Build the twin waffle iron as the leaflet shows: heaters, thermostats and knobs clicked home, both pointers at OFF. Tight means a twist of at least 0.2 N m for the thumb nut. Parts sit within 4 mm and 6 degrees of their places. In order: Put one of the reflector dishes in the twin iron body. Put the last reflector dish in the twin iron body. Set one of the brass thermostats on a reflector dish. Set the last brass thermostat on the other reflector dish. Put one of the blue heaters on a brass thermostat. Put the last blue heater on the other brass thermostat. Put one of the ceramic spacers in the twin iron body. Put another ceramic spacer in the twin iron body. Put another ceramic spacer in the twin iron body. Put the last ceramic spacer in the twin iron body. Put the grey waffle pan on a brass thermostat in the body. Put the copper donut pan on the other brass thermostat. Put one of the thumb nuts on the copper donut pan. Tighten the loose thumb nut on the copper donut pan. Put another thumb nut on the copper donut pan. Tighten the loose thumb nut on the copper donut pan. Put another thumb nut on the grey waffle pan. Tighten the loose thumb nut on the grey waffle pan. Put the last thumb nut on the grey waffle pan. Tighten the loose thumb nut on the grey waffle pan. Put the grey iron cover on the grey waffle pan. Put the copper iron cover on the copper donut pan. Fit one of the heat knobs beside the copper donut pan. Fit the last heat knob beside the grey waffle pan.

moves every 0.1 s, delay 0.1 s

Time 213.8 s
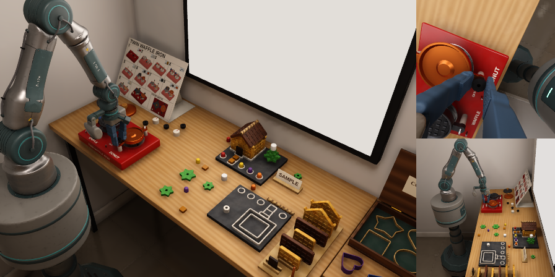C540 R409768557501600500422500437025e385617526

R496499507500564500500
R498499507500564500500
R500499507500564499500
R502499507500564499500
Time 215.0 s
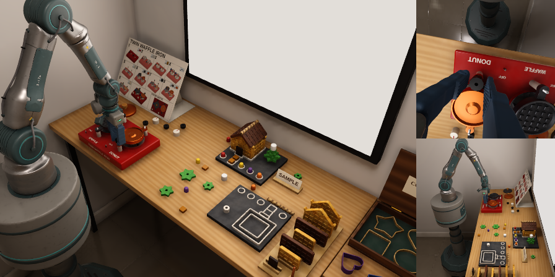C540 R408768562500600500423500563033e385617528

R497498491500436500500
R499499490500436500500
R501499490500436501500
R503499491500436501500
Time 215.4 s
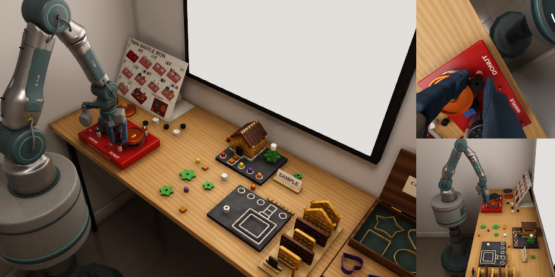C540 R407768558500600500402500480033e384616526

R505499492500436500500
R506499493500436500500
R507499494500436500500
R508499497500436500500
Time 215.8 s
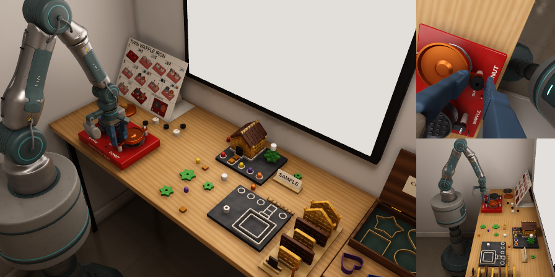C540 R409767556500600500454500411033e386616525

R508499499500436500500
R508499501500436500500
R507499502501440500478
R504500502501460500500
